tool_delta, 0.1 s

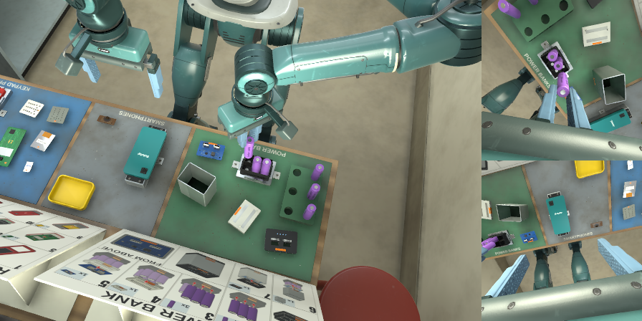R -186 563 431, 0 100 0, -97 0 26, 110. L 39 671 382, 0 100 0, -87 0 -50, 17. Base. Camera 815, 3 90 44, 100 -4 0

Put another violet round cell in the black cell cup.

R500500500 L499501528500500500493 B500500500
